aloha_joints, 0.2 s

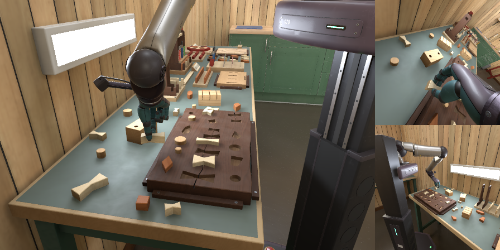R joints 58 94 53 98 65 -89 -19, 421 -206 90, 1 0 -100, -37 -93 0, 9, tips 15 35 124, 24 60 125, 7 59 125, -10 42 56, -22 42 51. Torso joints 960. Base. Camera 583 432 429, -36 -83 -43, -92 40 -1
[1.014, 1.641, 0.932, 1.717, 1.130, -1.556, -0.323, 0.10, 0.015, 0.035, 0.124, 0.024, 0.060, 0.125, 0.007, 0.059, 0.125, -0.010, 0.042, 0.056, -0.022, 0.042, 0.051, 0.960, 0.000, 0.000, 0.000]

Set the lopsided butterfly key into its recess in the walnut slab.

[1.064, 1.654, 0.931, 1.865, 1.189, -1.635, -0.106, 0.00, 0.016, 0.048, 0.120, 0.023, 0.054, 0.123, 0.006, 0.053, 0.122, -0.011, 0.042, 0.056, -0.021, 0.042, 0.051, 0.959, 0.000, 0.000, 0.000]
